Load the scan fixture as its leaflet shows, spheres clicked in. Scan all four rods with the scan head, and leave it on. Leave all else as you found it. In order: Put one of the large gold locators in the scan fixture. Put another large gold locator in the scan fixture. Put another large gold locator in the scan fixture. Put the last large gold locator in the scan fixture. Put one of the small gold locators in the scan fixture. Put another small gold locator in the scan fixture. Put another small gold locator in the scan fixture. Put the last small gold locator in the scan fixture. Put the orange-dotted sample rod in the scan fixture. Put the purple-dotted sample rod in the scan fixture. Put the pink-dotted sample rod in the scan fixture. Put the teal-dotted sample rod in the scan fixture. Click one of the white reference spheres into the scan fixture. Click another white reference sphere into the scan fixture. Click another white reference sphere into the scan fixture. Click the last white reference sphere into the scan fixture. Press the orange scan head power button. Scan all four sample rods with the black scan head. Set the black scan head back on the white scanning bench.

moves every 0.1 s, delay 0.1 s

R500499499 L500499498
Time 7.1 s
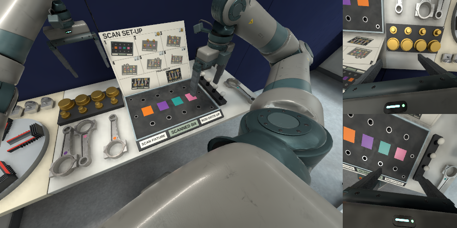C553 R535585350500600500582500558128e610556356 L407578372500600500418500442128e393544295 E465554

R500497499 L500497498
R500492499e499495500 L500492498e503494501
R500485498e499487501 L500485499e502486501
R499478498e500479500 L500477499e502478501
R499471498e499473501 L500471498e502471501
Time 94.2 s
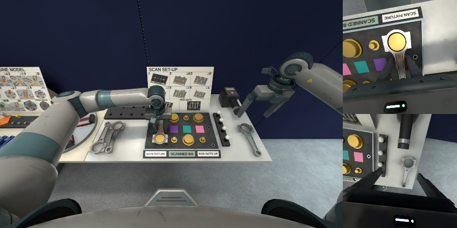C550 R603615345500600500600500500128e655569281 L483647344500600500400500500046e399582332 E500550

L474474503
L455479504
L438487503
L429493499e437486467
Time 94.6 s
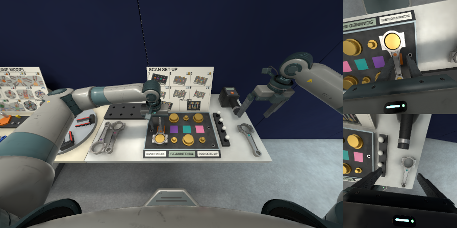C550 R603615345500600500600500500128e654569281 L477641345500600500400500500046e393578330 E500550

L426497494
L425498490
L426499488
L425499487
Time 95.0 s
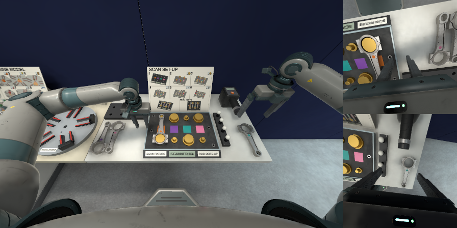C550 R603615345500600500600500500128e655569281 L457639345500600500400500500046e373574319 E500550

L425499486
L425499487
L425499486
L426500487
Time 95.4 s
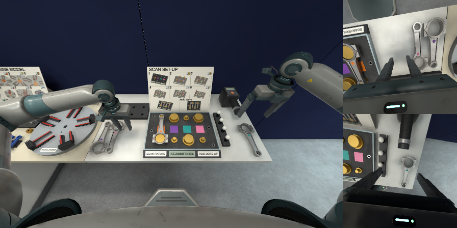C550 R603615345500600500600500500128e655569281 L433639341500600500400500500046e355570301 E500550

L427500487e464481442
L431502488
L443507490
L458512492
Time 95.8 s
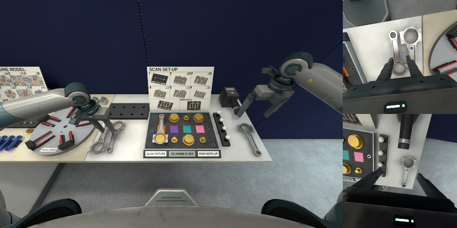C550 R603615346500600500600500500128e655569282 L407639337500600500400500500046e342565282 E500550

L476511495
L489507497
hold
hold
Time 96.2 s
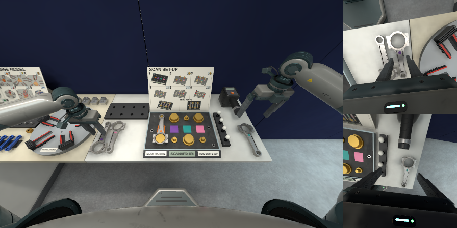C550 R603615346500600500600500500128e655569282 L397643335500600500400500500046e339563273 E500550

hold
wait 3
L501500500
hold
hold
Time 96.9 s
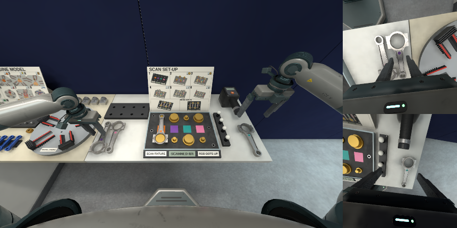C550 R603615346500600500600500500128e655569282 L396643335500600500400500500046e339563273 E500550

hold
L500499499
hold
L500500499
L500505499
L500512499
L500521499
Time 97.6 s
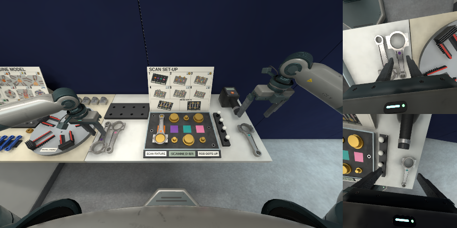C550 R603615346500600500600500500128e655569282 L397644335500600500400500500046e339564274 E500550

L500526499
L500527499
L500522500
L500515499
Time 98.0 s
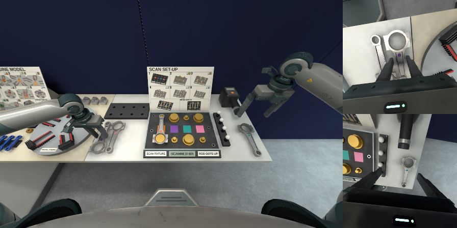C550 R603615346500600500600500500128e655569282 L397652335500600500400500500046e339566274 E500550

L500507499501500500460
L500502499500500500460
L500500499500500500460
L501499499500500500490
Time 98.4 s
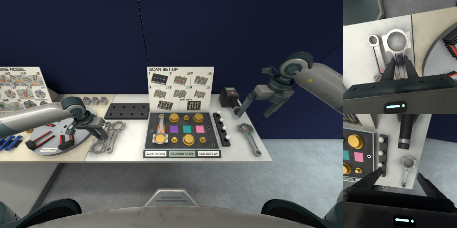C550 R603615346500600500600500500128e655569282 L396655335500600500400500500032e340568274 E500550

L501499499500500500490
L501499499500500500490
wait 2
L500497499
L500487499
L500473499
L501456500
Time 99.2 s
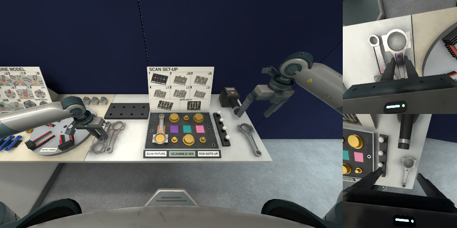C550 R603615346500600500600500500128e655569282 L397653335500600500400500500032e340568274 E500550

L504444500500502500500
L514447501500513500500
L526457503500526500500e507490521
L538473505500536500500e513498532
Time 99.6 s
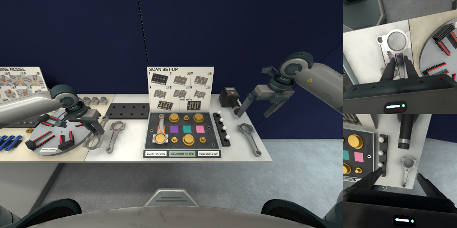C550 R603615346500600500600500500128e655569282 L399638335500600500400500506032e339563274 E500550

L545485507500541500500e518501540
L549493507500542500500
L551496507500543500500
L551497506500543500500
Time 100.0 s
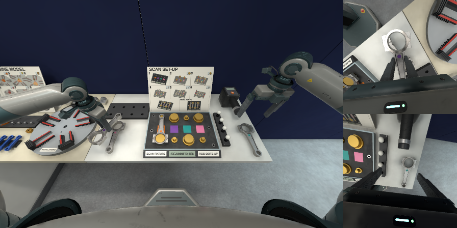C550 R603615346500600500600500500128e655569281 L413633337500600500413500549032e344563285 E500550

L551497506500542500500
L551497507500542500500
L551497507500542500500
L550497507500543500500e535504542
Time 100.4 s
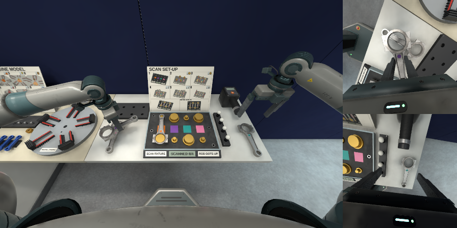C550 R603614345500600500600500500128e655569281 L429633340500600500445500584032e352566299 E500550

L550497507500543500500e537502541
L550497506500542500500e537501539
L550497506500542500500e540502538
L550497506500542500500e542500537
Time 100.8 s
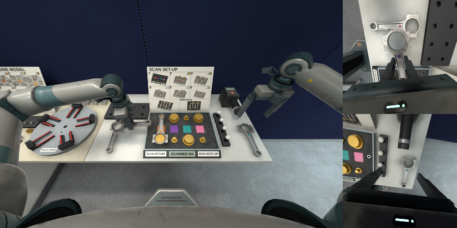C550 R603615345500600500600500500128e655569281 L445633342500600500490500600032e364567312 E500550

L550498507500543500500e543500535
L550498507500543500500e544499533
L550497507500543499500e546498531
L550497507501542499500
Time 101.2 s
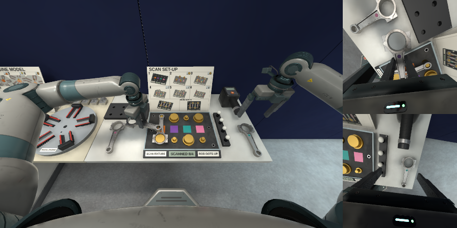C550 R603615345500600500600500500128e655569281 L461634345500600499538501593032e377567323 E500550

L550497507501542499500
L550497507501543500500
L550497507501543500500
L550497507501543500500
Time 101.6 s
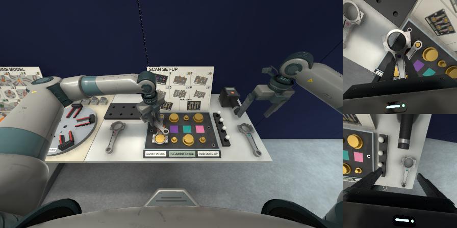C550 R603615345500600500600500500128e655569281 L477633348500600499576500565032e392567332 E500550

L550497507501542499500
L549499507500542499500
L547502506500540500500
L539509505501530500500
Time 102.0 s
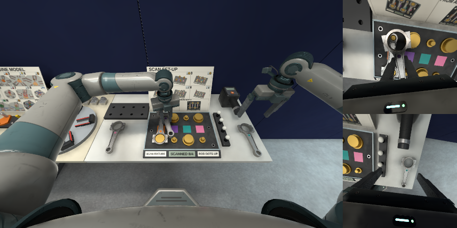C550 R603615345500600500600500500128e654569281 L493634350500600499597500522032e407566338 E500550

L529514503501518500500
L516512501501508499500
L507507500
hold
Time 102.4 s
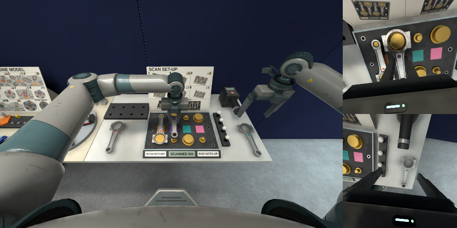C550 R603615345500600500600500500128e654569281 L503638351500600499600500501032e418568341 E500550

L499499499
L499498499
hold
L499497499501500500500
hold
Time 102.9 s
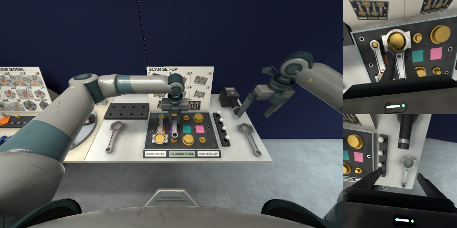C550 R603615345500600500600500500128e654569281 L503639352500600499600500501032e419569341 E500550

hold
L498503499
L498509499
L498513499
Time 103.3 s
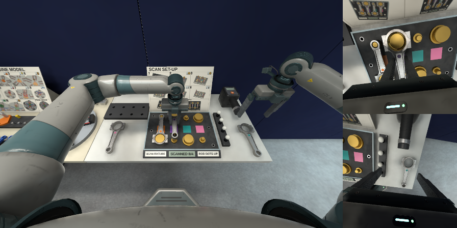C550 R603615345500600500600500500128e654569281 L503639352500600500600500500032e419569341 E500550

L499512499
L499511499
L500509499501501500500
L499508499
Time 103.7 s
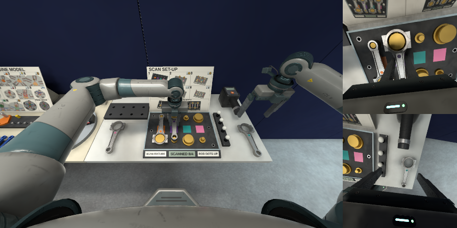C550 R603615345500600500600500500128e654569281 L503644352500600500600500500032e418572340 E500550

L499506499
hold
L500501499
hold
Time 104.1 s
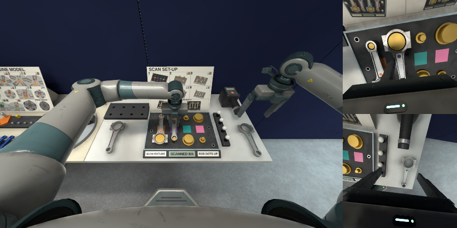C550 R603615345500600500600500500128e654569281 L503647352500600500600500500032e419573340 E500550

hold
L500500499500500500515
L499500499500500500514
hold
